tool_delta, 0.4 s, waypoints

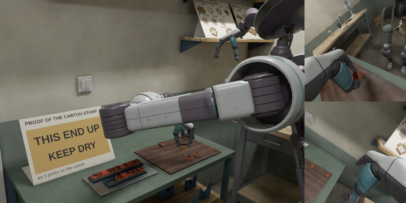R 443 132 1560, -1 100 0, -66 0 75, 119, tips 21 -14 152, 30 130 154, 6 130 155. L 188 571 1283, -1 100 0, -99 -1 -16, 15, tips 22 -34 153, 23 -83 154, 9 -55 80. Base. Camera 1500, 1 26 96, 100 -4 0

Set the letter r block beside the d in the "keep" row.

R500500500500500500500 L555609500501500431485t501491498i501508498m500500500 B500500500
